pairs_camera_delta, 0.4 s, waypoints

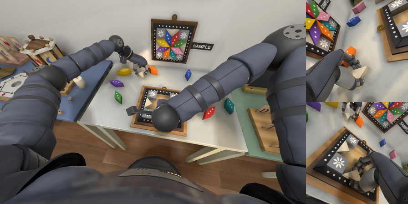R 33 64 505, -1 56 83, 18 -81 55, 22, tips 15 25 124, 24 62 126, 6 62 125, -10 42 56, -22 42 51. L -73 -181 688, 0 56 83, -97 20 -13, 27, tips 15 -24 125, 24 -65 125, 7 -68 126, -10 -40 66, -21 -39 59. Base. Camera 491, 0 -56 -83

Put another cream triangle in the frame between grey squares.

R: position x=+0 y=+1 z=+1 rotation rx=-0.1 ry=+0.0 rz=+0.0 grip=-15 thumb thumb_x=+1 thumb_y=+13 thumb_z=-3 index index_x=-2 index_y=-8 index_z=-2 middle middle_x=+0 middle_y=-6 middle_z=-2 ring ring_x=+0 ring_y=+0 ring_z=+0 little little_x=+0 little_y=+0 little_z=+1 | L: position x=+0 y=+0 z=+0 grip=-3 thumb thumb_x=+0 thumb_y=+1 thumb_z=-1 index index_x=+0 index_y=+9 index_z=+0 middle middle_x=+0 middle_y=-1 middle_z=-1 ring ring_x=+0 ring_y=+0 ring_z=+0 little little_x=+0 little_y=+0 little_z=+0 | base forward=+0 left=+0 turn_left=+0.0
